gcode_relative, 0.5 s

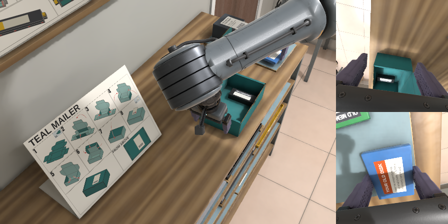R 299 -412 891, 2 10 -99, -99 11 -1, 77. L 282 231 1032, 1 -34 -94, 100 4 0, 94. Base. Camera -25 941 1872, 38 -58 -72, -84 -55 -1

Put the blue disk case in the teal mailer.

T1 G91 G1 X0.2 Y-0.1 Z23.5 A0.0 B0.0 C0.2 S67.5
